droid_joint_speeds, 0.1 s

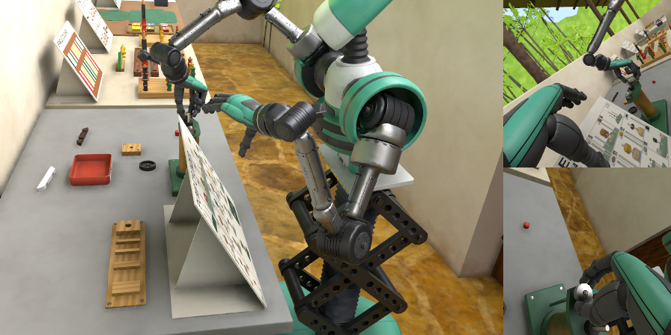R joints 140 9 -144 81 141 -102 173, 473 -161 1012, -1 0 -100, -72 -70 0, 25, tips 15 25 124, 23 65 125, 7 65 125, -10 43 56, -22 42 51. L joints 29 27 25 129 92 -94 -20, 411 207 1117, 31 -52 -80, -41 68 -60, 96, tips 15 12 123, 21 -106 124, 4 -106 125, -13 -107 122, -28 -104 102. Torso joints 230. Base. Camera 578 1174 1536, -20 -86 -46, -98 19 7

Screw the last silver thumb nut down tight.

[0.00, 0.01, 0.00, 0.00, 0.00, 0.00, 0.00, 0.90, -0.001, -0.043, 0.010, 0.009, 0.018, -0.001, 0.009, 0.011, 0.001, 0.000, 0.000, 0.000, 0.000, 0.000, 0.000, 0.00, 0.00, -0.01, 0.00, -0.01, 0.00, 0.00, 0.00, 0.000, 0.000, 0.000, 0.000, 0.000, 0.000, 0.000, 0.000, 0.000, 0.000, 0.000, 0.000, 0.000, 0.000, 0.000, 0.000, 0.000, 0.000, 0.00]
